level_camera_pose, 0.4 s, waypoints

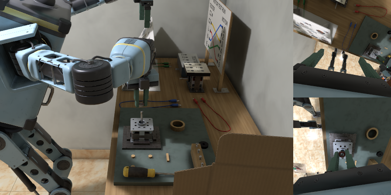R -4 573 999, 1 100 1, 96 -1 29, 20. L 1 359 1317, 0 100 0, 19 0 -98, 110. Base. Camera 734, 1 48 88, 100 -3 0
R499643500501600501596499529020 L500590579500600500519500402110 B500500500

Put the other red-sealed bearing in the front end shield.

R498642498500600501595499532000
